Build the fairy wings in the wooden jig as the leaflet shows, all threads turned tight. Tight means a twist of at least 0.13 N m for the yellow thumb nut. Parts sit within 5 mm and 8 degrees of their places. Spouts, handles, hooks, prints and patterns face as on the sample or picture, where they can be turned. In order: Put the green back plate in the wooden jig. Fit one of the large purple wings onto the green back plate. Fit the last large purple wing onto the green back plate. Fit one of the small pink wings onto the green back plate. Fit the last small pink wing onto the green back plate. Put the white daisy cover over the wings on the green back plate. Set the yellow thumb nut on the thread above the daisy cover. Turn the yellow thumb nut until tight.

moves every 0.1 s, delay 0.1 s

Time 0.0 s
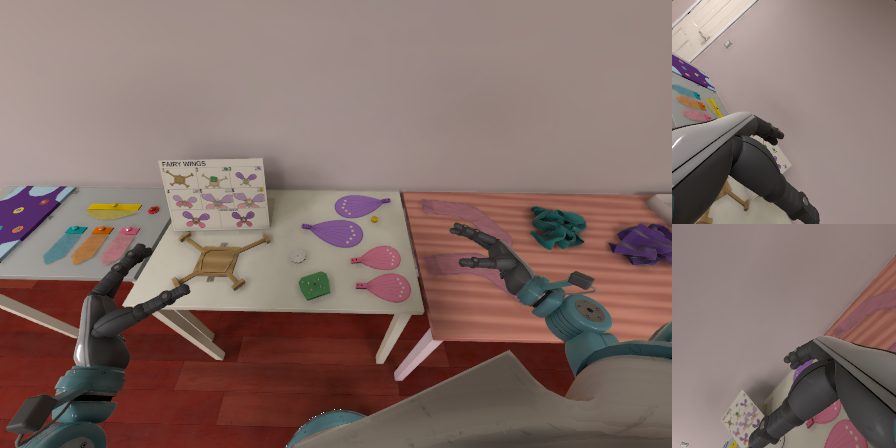C549 R571610329405490530527523594096t515488623i521606624m504606625e593601223 L435587302560491579580501440096t515512623i521394624m504394625e437608179 E480549

hold
R500503500 L500503500
R500509500e492512501 L500509500e500508500
R500517500e488522502 L500517501e501516501
R500523501e487527503 L500524501e500520500
R500527501e487526504 L500527501e496518498
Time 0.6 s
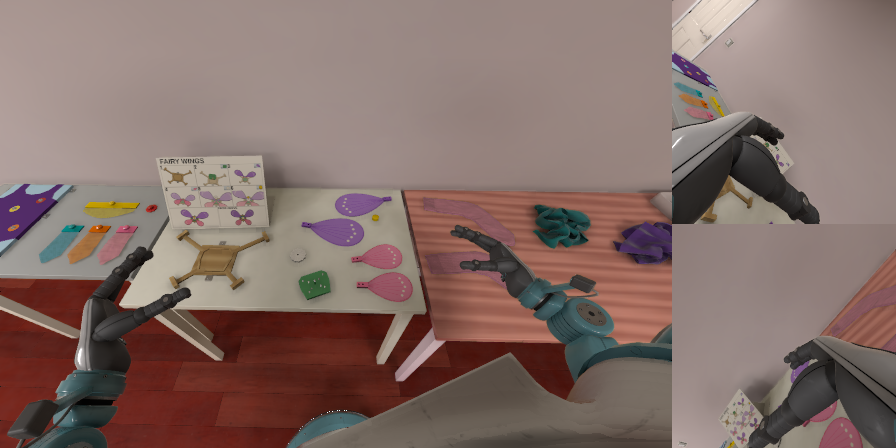C549 R572610328405490530527523593096t515488623i521606624m504606625e590602222 L435587301560491579580500440096t515512623i521394624m504394625e437607178 E480549

R500525500499500500500e490524503 L500525500e496517498
R499522500e492522503 L500523500499500500500e497517499
R500520500e494521502 L500520500e499518499
R500520500e494521502 L500520500e499518499
R500520500e494521502 L499520500e498518499
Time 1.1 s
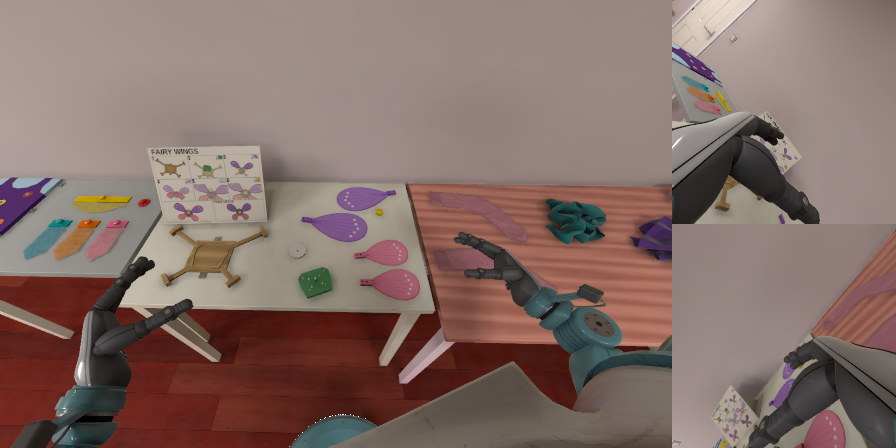C549 R573612324405490530527524593096t515488623i521606624m504606625e587602219 L437589296560492580580500440096t515512623i521394624m504394625e438604173 E480549

R500520500e493522503 L500520499501500500500e497517499
R500517500501500500500e494521502 L500516499e500518499
R500510500e495517501 L500509500e503516501
Re497508501 L500502500e503508501
Le500501500
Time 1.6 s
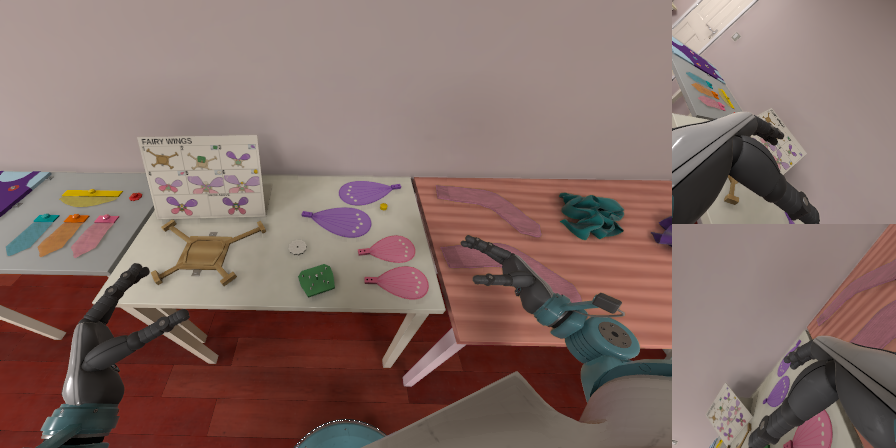C549 R575609320405490530527523593096t515488623i521606624m504606625e585602216 L438586292560492580580500440096t515512623i521394624m504394625e439603169 E480549

R500500499
hold
hold
E501501
E516509
E543523
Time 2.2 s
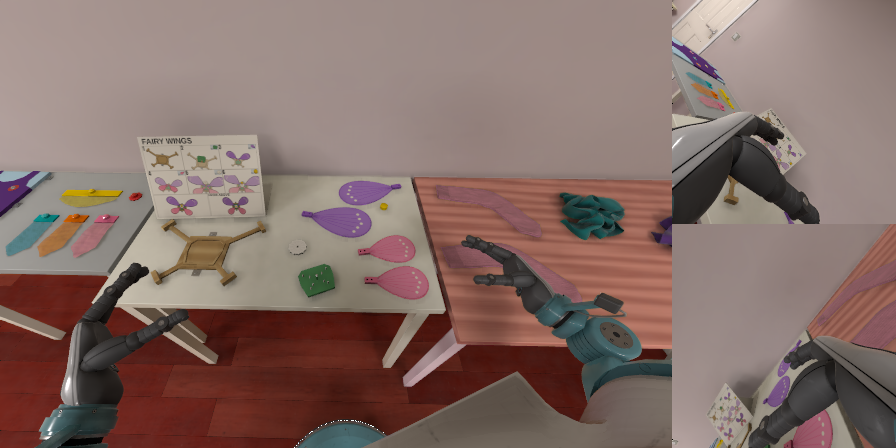C549 R575609320405490530527523593096t515488623i521606624m504606625e585603216 L438586292560491579580500440096t515512623i521394624m504394625e439603169 E480549

E568536
E575541
E559532
hold
hold
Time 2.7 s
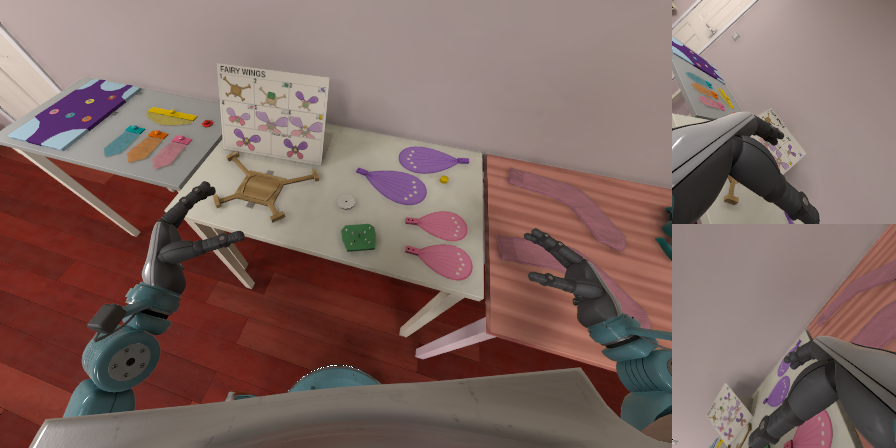C558 R598606296418490557554523581096t515488623i521606624m504606625e577600194 L460583310581491558558500419096t515512623i521394624m504394625e424600193 E497558

hold
hold
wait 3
Lm500502500
Li498500500m500519499
Li496500500m500544485
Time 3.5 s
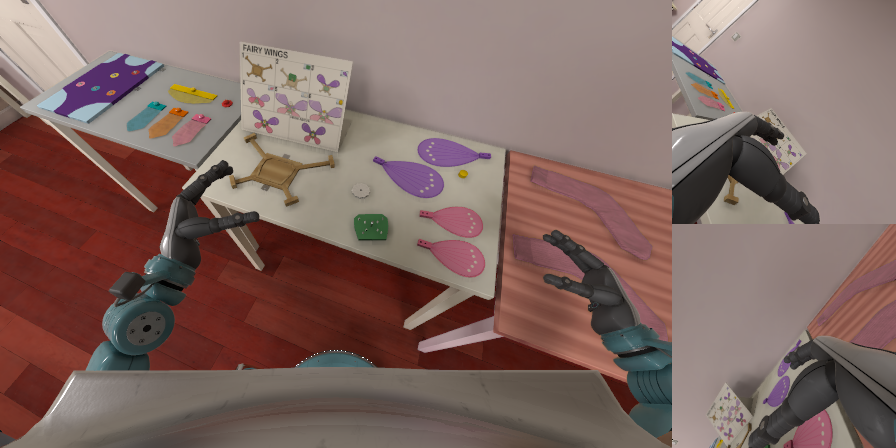C560 R601606292421490561558523578096t515488623i521606624m504606625e575600191 L464583313584491554554500416096t515512623i521394624m504394625e422600197 E500560

Li495500500m501556462
Lm502543456
Li498500500m502519467
Lm501505486
Lm501501493
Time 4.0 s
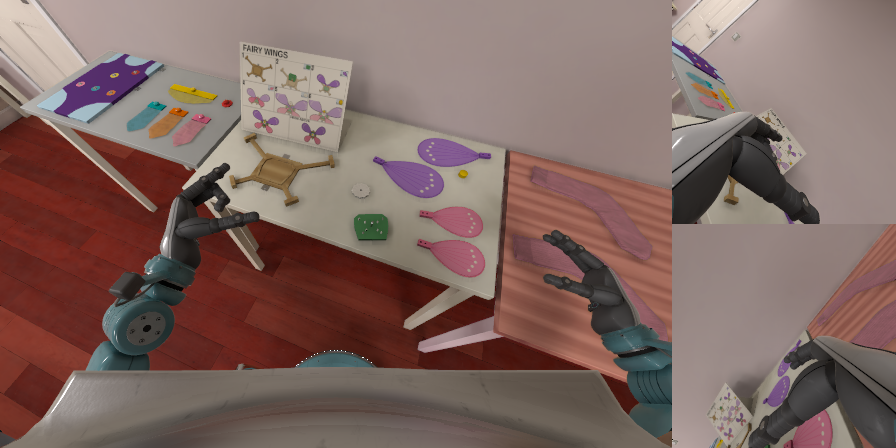C560 R601606292422490561558523578096t515488623i521606624m504606625e575600191 L464583313584491554554500416071t515512623i516396624m506456580e422600197 E500560

Lm500500495
hold
Le490498502
Le484496503
Le485496503
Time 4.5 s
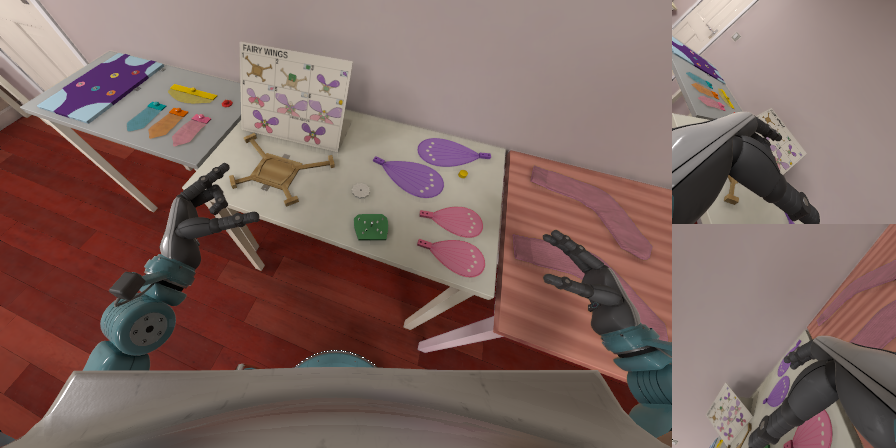C560 R601606292422490561558523578096t515488623i521606624m504606625e575600191 L464583313584491554554500416072t515512623i516395624m506456574e420599198 E500560

Le489497503
Le490498503
Le491498503
Le491497503
hold
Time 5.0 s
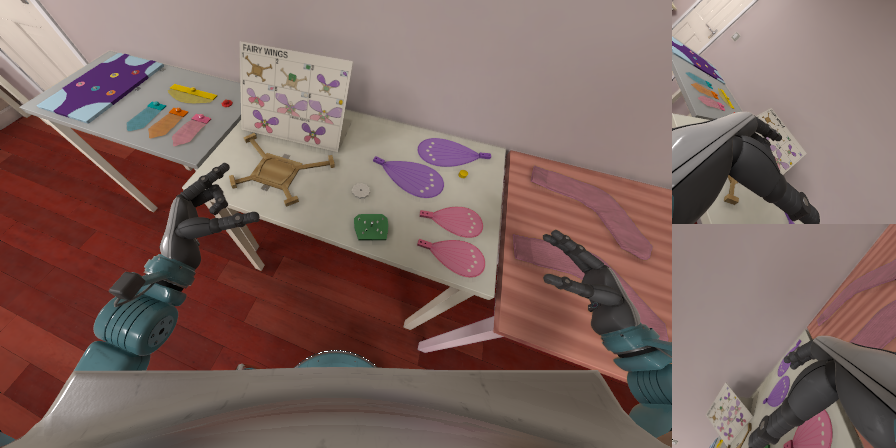C560 R601606292421490561558523578096t515488623i521606624m504606625e575600191 L464583313584492554554500416072t515512623i516395624m506456574e414598199 E500560

Le492497503
Le490497503
Le490497504
Le490497504
Le489496504
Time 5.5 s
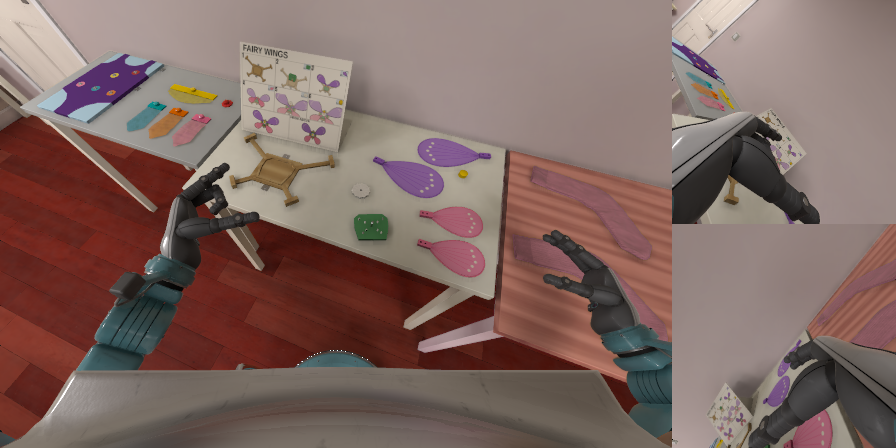C560 R601606292421490561558523578096t515488623i521606624m504606625e575600191 L464583313584491554554501416072t515512623i516395624m506456574e410596201 E500560

Le488496505
Le487495506
R500499502500501498500 L505504501499500501500t500495501i499505501e484495512
R498497505500502494500e505495495 L515509503497499504500t500489501i499511501e484498520
R496496509500503490500e509492491 L525516505494498507500t500488501i500511501e489504528
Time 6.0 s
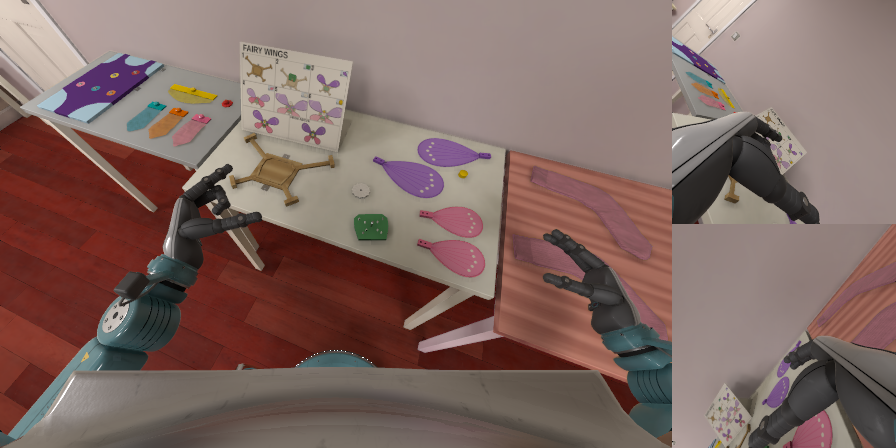C560 R601605292422492562559522578096t515488623i521606624m504606625e575600191 L465584313584493554554500416067t515510624i515398625m506456574e403594205 E500560

R496494511500505487500e511491490 L533523507491498510500t500487500i500512500e498510534
R495493513501506485500e511491491 L539528508490497511500t500488500i500513500e510517535
R494493514501505483500e513491492 L542529508490497512500t500487500i500513500
R494494515500505483500e513492494 L543528508489497513500t500486500i500513500
R494493515500505483500e511494497 L543528508489497513500t500488500i500512500
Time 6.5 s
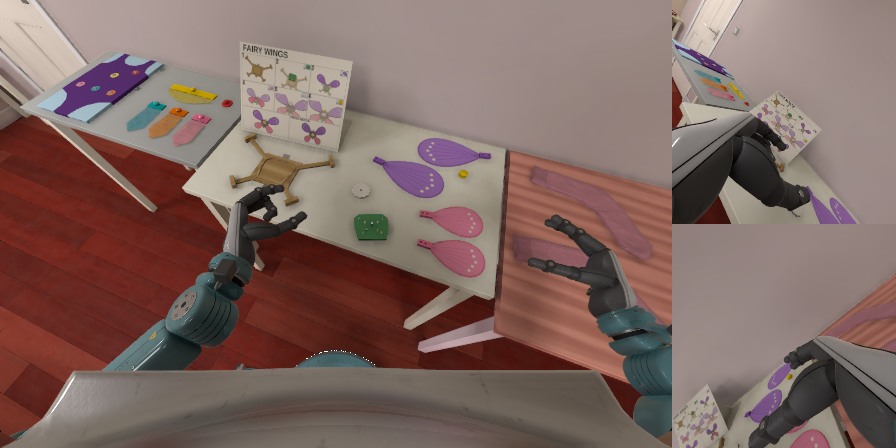C560 R599603299428512568569505572096t515488623i521606624m504606625e581595186 L484597317580517558559498419037t515490624i515418625m506456574e406601221 E500560

R494492515501505483500e510496499 L544529509490496513500t500490500i500512500
R494493514501505483500e511496500 L544529509490496512500t500491500i500512500
R493493514501505483500e508499503 L544529509490495512500t500491500i500507500
R492492515501505483500 L543529508490495512500t500491500i500505500
R493492515500504483500 L541529507491496511500t500498499i500505499
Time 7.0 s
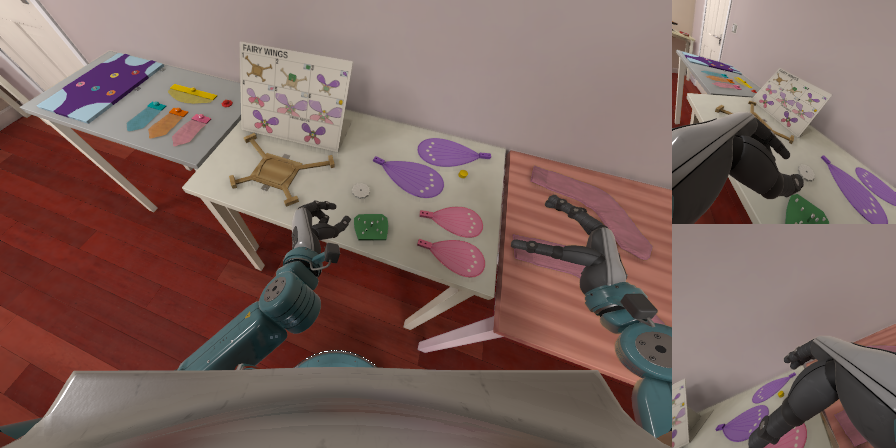C560 R596600307441532574573482566096t515488623i521606624m504606625e586593186 L507614321568545558566498425014t515475624i515434625m506456574e432610231 E500560

R494493515500504483500e478518517 L535528507492496510500t501486496i502518495m500500498e542499515
R494494515500505482500e480516517 L526526505494497508500t500498500i500501500m500500501e526497519
R493494515500505482500e483513517 L516523503496498505500t500490498i501507498m500500499e510497520
R493494515500504482500e486512517 L507517502t499505502i498492503m500500501e501498514
R493494515500504483500e488511517 Lt499503501e499499507
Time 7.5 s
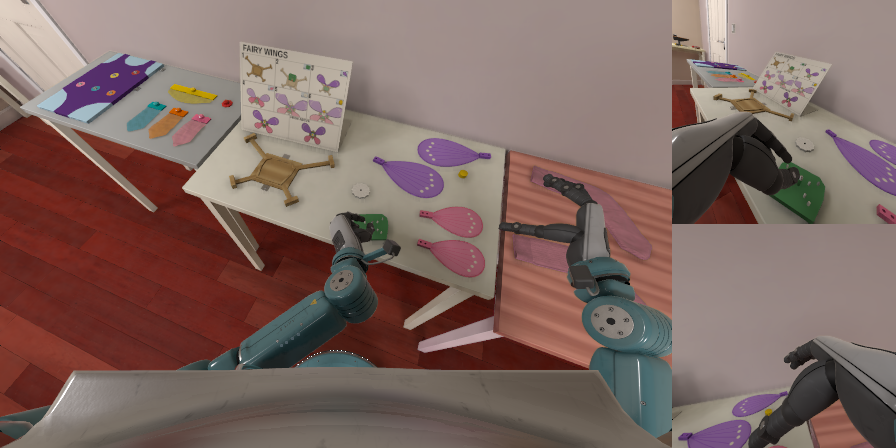C560 R593597316460548578569459560096t515488623i521606624m504606625e577601195 L521628324557560556570500429000t516465623i516443624m506456574e450610240 E500560

R493495514499504484500e491509516 Li499494502
R494495512499503485500 L500500500500500500500
R495495510500502487500 L500500500
R496496508500502490500
R498498505500501494500
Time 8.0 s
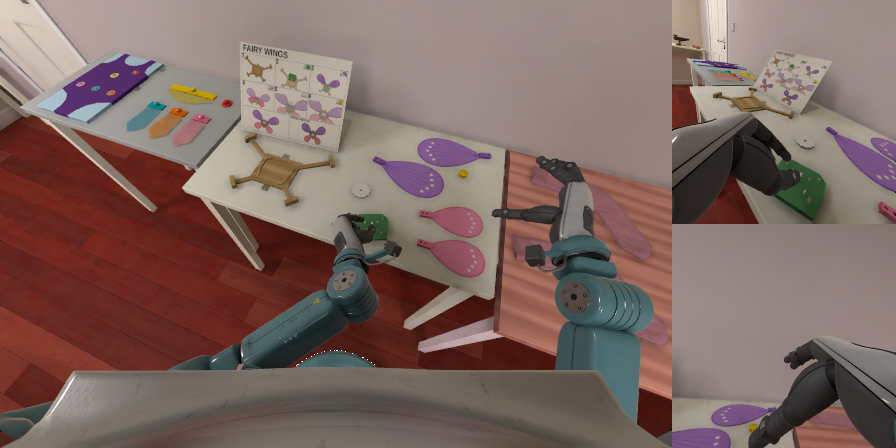C560 R591595322479557580559442557096t515488623i521606624m504606625e572606203 L522629324557560556570500429007t515469624i515438626m506456574e450610241 E500560

hold
hold
hold
L502505503
L506510506e503498511
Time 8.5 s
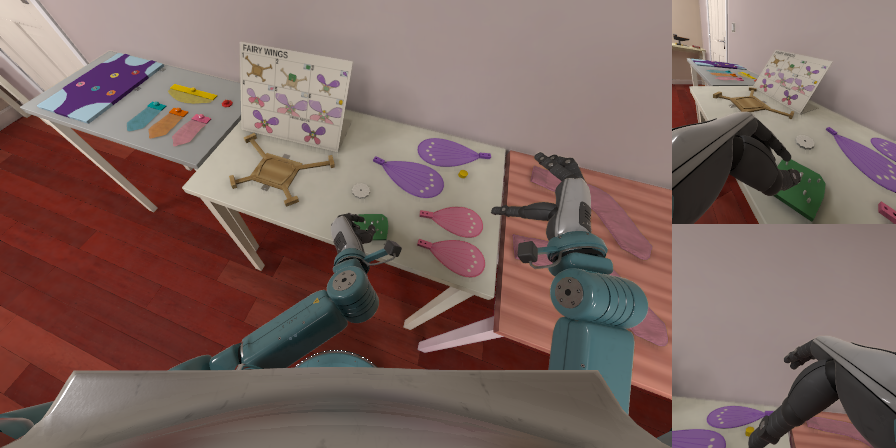C560 R591594323481557580557440556096t515488623i521606624m504606625e571606205 L522629324557560556570500429007t515469624i515438626m506456574e450610241 E500560

L509514509e503496519
L510516511e504495522
L508514509499500500500e504496518
L505509506e503497513
L502504503e501498507
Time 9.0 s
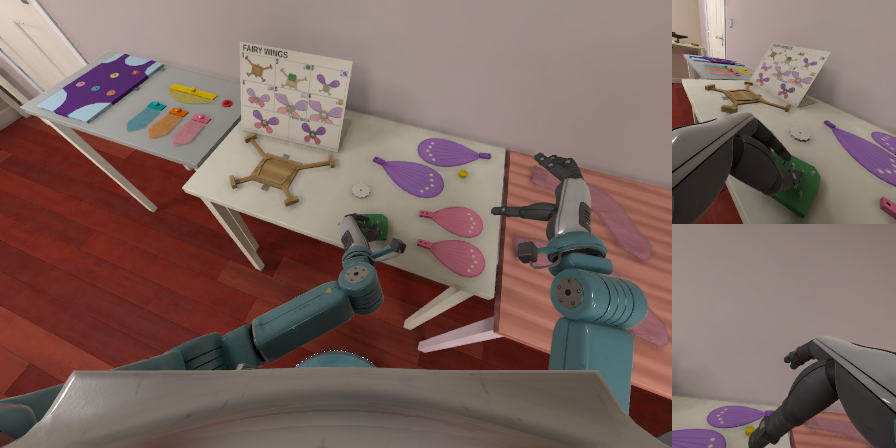C560 R591595323481557580557440556096t515488623i521606624m504606625e571606204 L526636328557560556570500429007t515469624i515438626m506456574e452608249 E500560

hold
hold
Lt500498500i500504500
Lt501495500i501506500
Li501506500
Lt500496500i501507500
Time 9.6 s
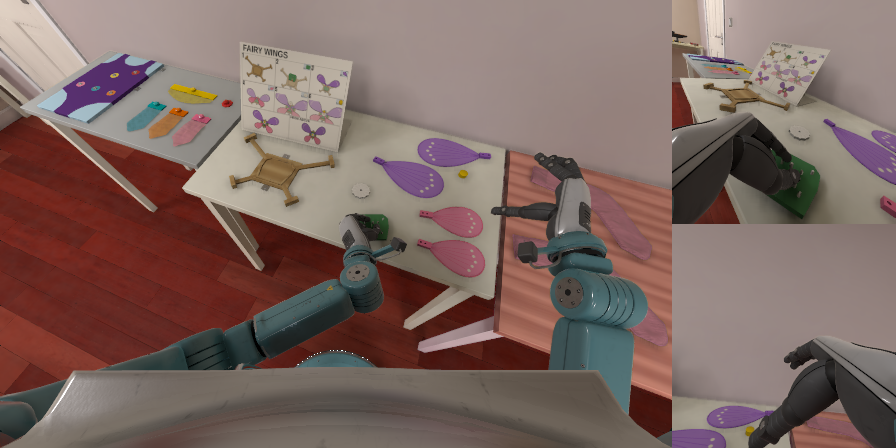C560 R591595323481557580557440556096t515488623i521606624m504606625e571606205 L526637329557560556570500429004t515468624i516440626m506456574e452608251 E500560

Lt500496500i501506500
Lt500496500i501506499
Lt500498500i500503499
Lt500497499i500506498m500500499
Lt501496498i501506498m500500497
Lt500495498i501507498
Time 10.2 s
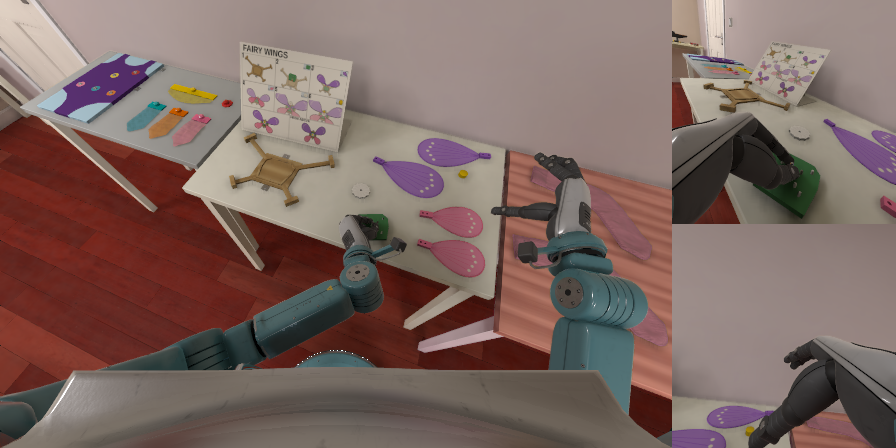C560 R591595323481557580557440556096t515488623i521606624m504606625e571606205 L526637329557560556570500429000t515464625i516447626m506456574e452608251 E500560

Lm500500497
Lm500500497
L500494500e498499505
L500482500t501495499m500500497e494497512
L492473497500502500500t501496499i501505498e483499510
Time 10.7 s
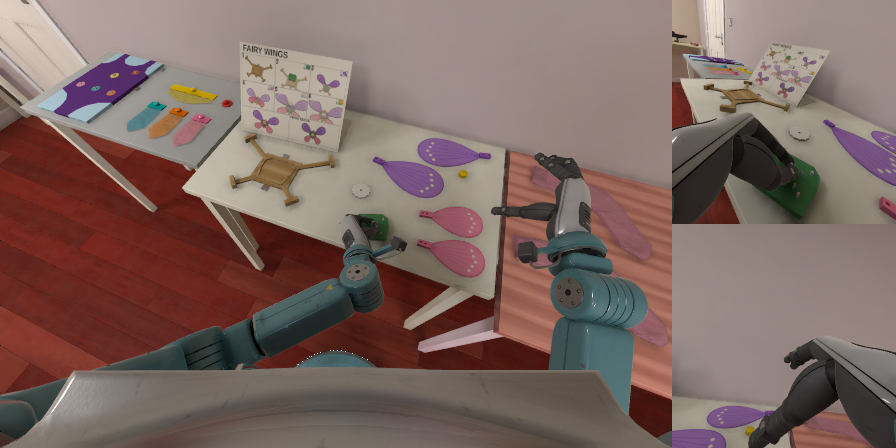C560 R591595323481557580557440556096t515488623i521606624m504606625e571606205 L526635329557561556570500429000t515464624i516448626m506456569e452607252 E500560

L476472492500506501500i501505499e465501503
R499500500 L465478488499509501500
L461488487499510501500t501495499m500500501
L466496489500510500500
L473499491500508500500t501494498
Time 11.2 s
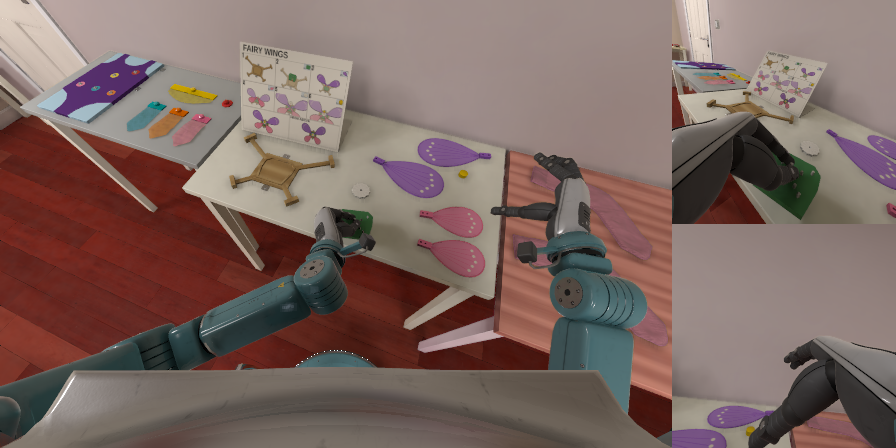C560 R591595323481557580557440556096t515488623i521606624m504606625e571606205 L514625324562562548562500421000t515464624i517448626m506456567e433607253 E500560

L483499494500505500500m500500499
L492499498
L498500500t501495499i501506498
hold
hold
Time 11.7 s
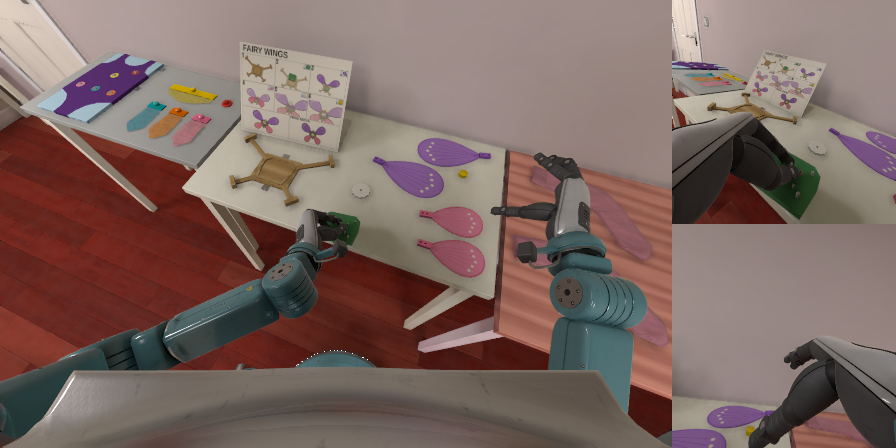C560 R590595323481557580557440556096t515488623i521606624m504606625e570606205 L506624322566562543555500417000t515464624i517448626m506456567e422605251 E500560

hold
B506503500
B516507500
B528512500
B539516500
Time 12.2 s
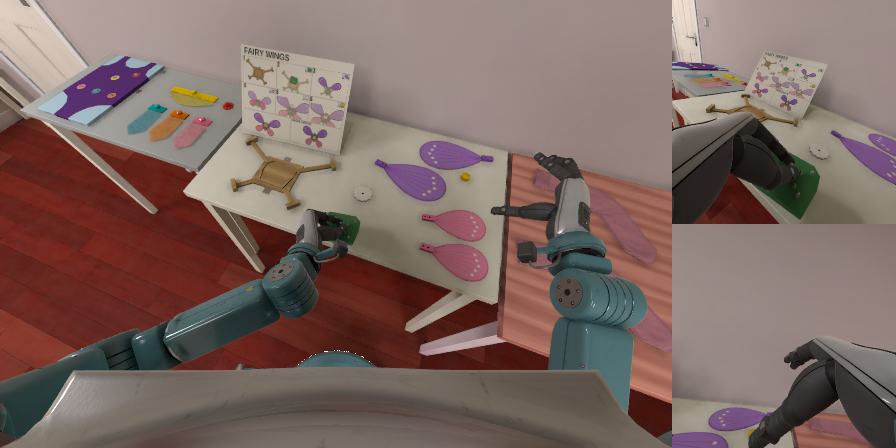C559 R590594323481557580557440556096t515488623i521606624m504606625e571606203 L506624322566562544555500417000t515464624i517448626m506456567e422605250 E500560

B547520500
B552522500
B556524500
B558525500
B557524500
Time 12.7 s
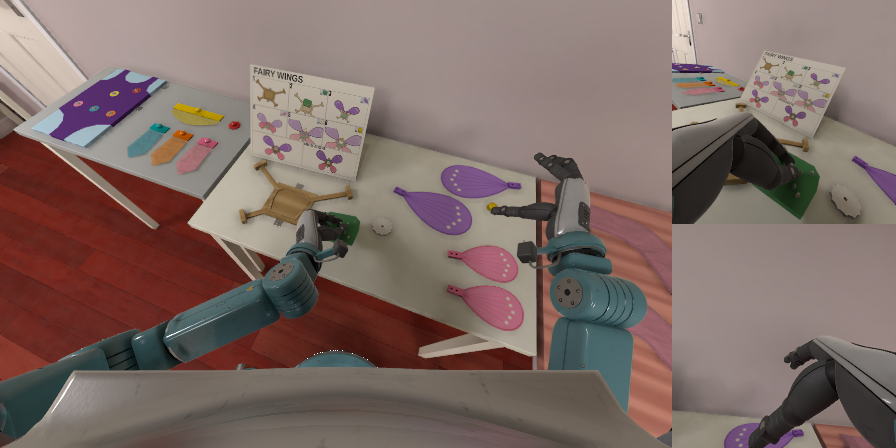C559 R590595323481557580557440556096t515488623i521606624m504606625e570606205 L506625322566562544555500417000t515464624i517448626m506456567e422605251 E500560

B553522500
B547520500
B539517500
B530513500
B519508500
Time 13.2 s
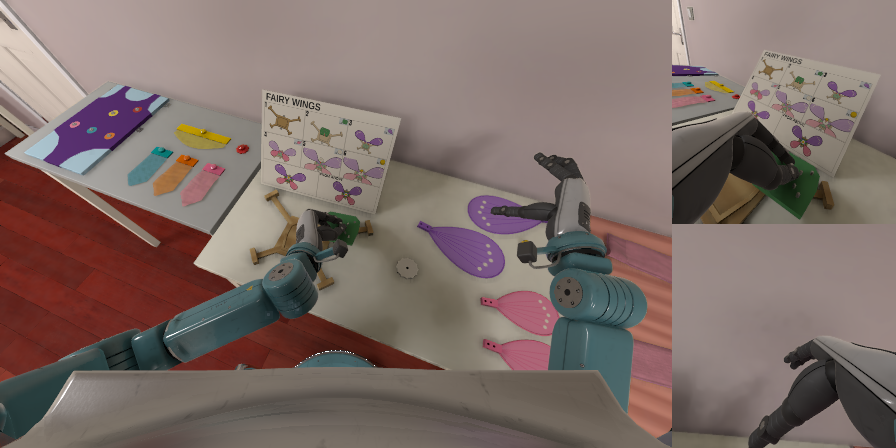C560 R591595323481558580557440556096t515488623i521606624m504606625e571606204 L506625322566562543555500417000t515464624i517448626m506456567e422605250 E500560

B508503500
hold
hold
hold
hold
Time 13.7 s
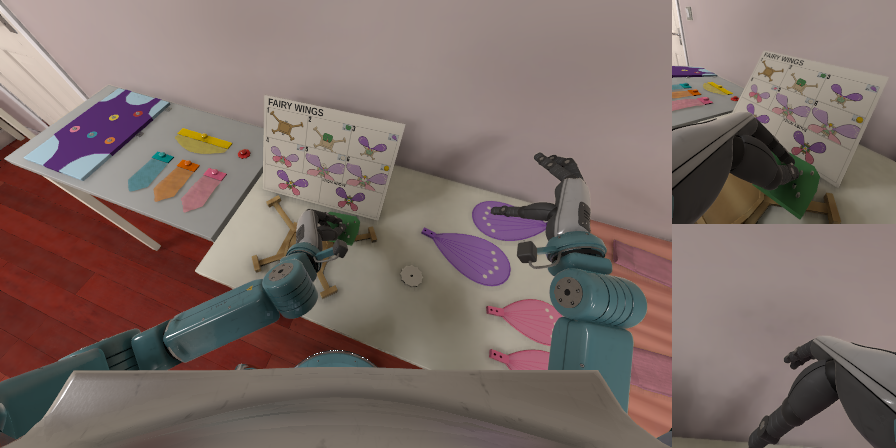C560 R590595323481557580557440556096t515488623i521606624m504606625e570606205 L506625322566562543555500417000t515464624i517448626m506456567e422605251 E500560

hold
L490500497500502500500
L478500493500504500500
L466500490500507499500
L461500488499508499500e449477491
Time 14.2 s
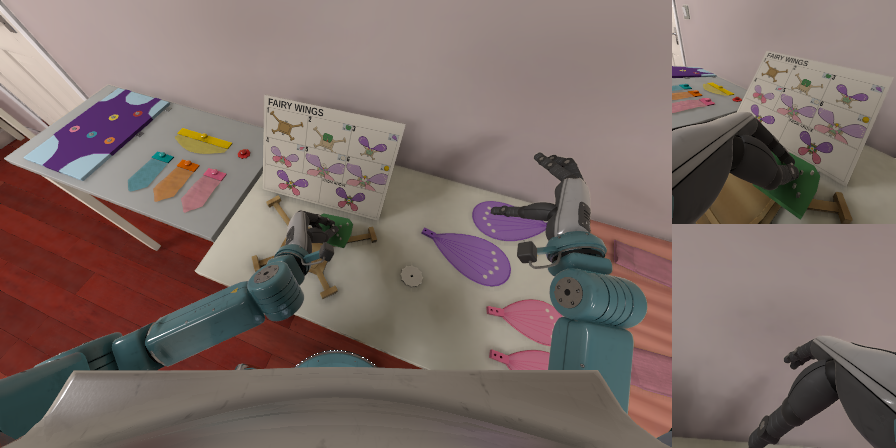C560 R590595323481557580557440556096t515488623i521606624m504606625e571606205 L500625320567562541552500415000t515464624i517448626m506456567e417604249 E500560

L463505489499507499500e453475490
L471512491500506499500e465479489
L482516494500504499500
L492517498
L498512500
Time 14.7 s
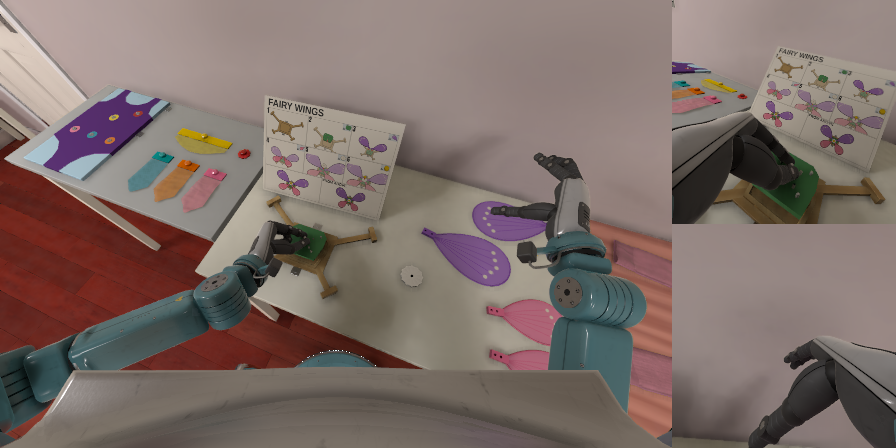C560 R591595323481557580557440556096t515488623i521606624m504606625e571606205 L485630315572561533542498409000t515464624i517448626m506456567e397594244 E500560

L500504500t502495499i500504499
hold
Lm500500501
hold
L500501500500501500500
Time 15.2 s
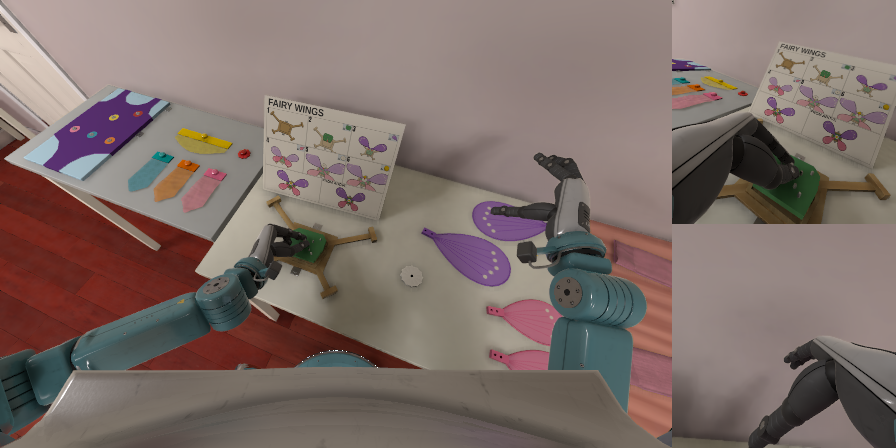C560 R590595323481557580557440556096t515488623i521606624m504606625e570606205 L485632315572561533543498410000t516464625i516448626m506456567e397594243 E500560

L501502501501503500500
L501504502501503500500
L500504502
L500505501500501500500
L500505500
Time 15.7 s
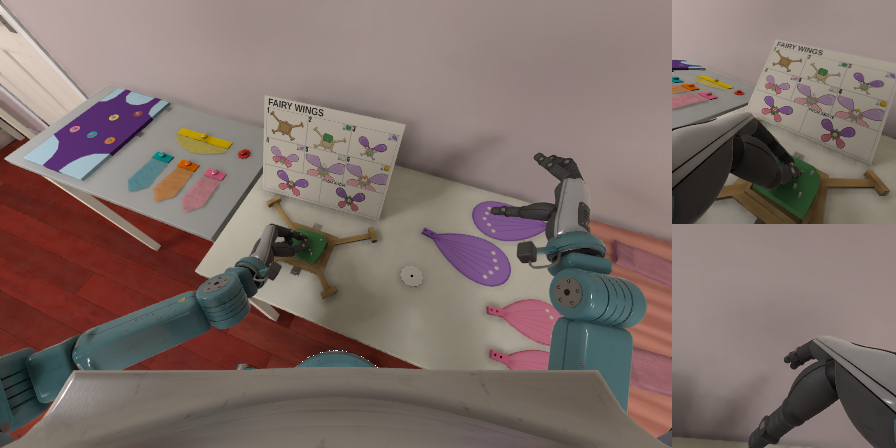C560 R590595323481557580557440556096t515488623i521606624m504606625e570606205 L485633316573560531540499408000t516464625i516448626m506456568e397594244 E500560

L500506500
L500505500
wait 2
Lt500496499
Lt500498499i500502499
Lt500501500i500499500
Lt500501500
Lt500501500i499497501
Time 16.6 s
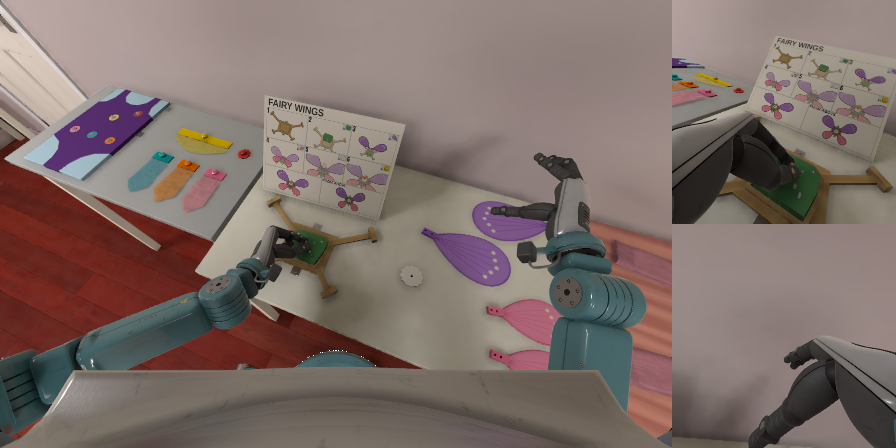C560 R590595323481557580557440556096t515488623i521606624m504606625e570606205 L485635316574560531539499408000t516465625i517448626m506456568e397595243 E500560

Lt500502500i499496501
Lt500504500i499494500
Lt500509499i499486499m500500503
Lt500507500i499485500m500500504
L500500500t499503500i499490499m500500505
Lt499500500i499497499
